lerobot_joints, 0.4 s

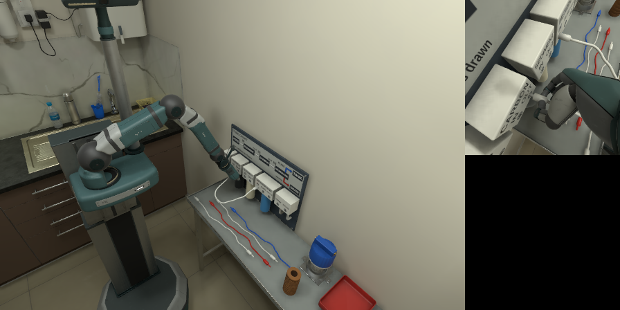R joints -84 61 92 0 97, 98 633 975, -55 50 -67, 81 10 -58, 1, tips 17 36 105, 18 58 108, 7 45 63. Torso joints 859. Base. Camera 980 -69 1933, -64 49 -59, 60 80 3
{"j1.pos": -83.7, "j2.pos": 61.2, "j3.pos": 91.6, "j4.pos": -0.1, "j5.pos": 97.4, "grip.pos": 1, "thumb_x.pos": 16.6, "thumb_y.pos": 35.6, "thumb_z.pos": 104.7, "index_x.pos": 18.3, "index_y.pos": 58.1, "index_z.pos": 108.1, "middle_x.pos": 6.6, "middle_y.pos": 45.3, "middle_z.pos": 62.7, "t1.pos": 859.1, "forward.pos": 0.0, "left.pos": 0.0, "turn_left.pos": 0.0}

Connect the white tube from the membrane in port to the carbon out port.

{"j1.pos": -83.7, "j2.pos": 60.6, "j3.pos": 93.1, "j4.pos": -1.4, "j5.pos": 97.1, "grip.pos": 8, "thumb_x.pos": 17.1, "thumb_y.pos": 30.2, "thumb_z.pos": 104.7, "index_x.pos": 18.1, "index_y.pos": 63.0, "index_z.pos": 107.4, "middle_x.pos": 6.6, "middle_y.pos": 45.3, "middle_z.pos": 63.7, "t1.pos": 859.1, "forward.pos": 0.0, "left.pos": 0.0, "turn_left.pos": 0.0}
